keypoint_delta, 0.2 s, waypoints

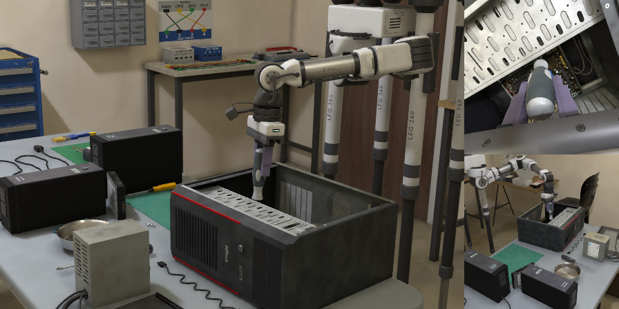R 77 494 1568, -6 100 -5, -38 2 92, 31. Base. Camera 731, 0 28 96, 100 -1 0

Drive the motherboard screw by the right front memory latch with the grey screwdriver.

R498500502513502523485498477 B500500500
